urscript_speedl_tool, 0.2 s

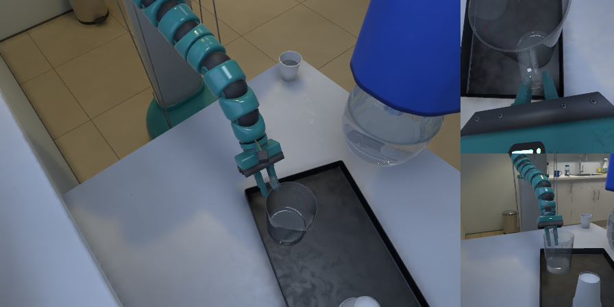R 66 795 413, 29 81 -51, -88 0 -48, 22. Camera 1584, -4 83 55, 100 5 0

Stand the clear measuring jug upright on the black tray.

speedl(in_tool([-0.001, 0.001, -0.003, 0.00, 0.00, 0.00]), a=5)
rq_move(254)
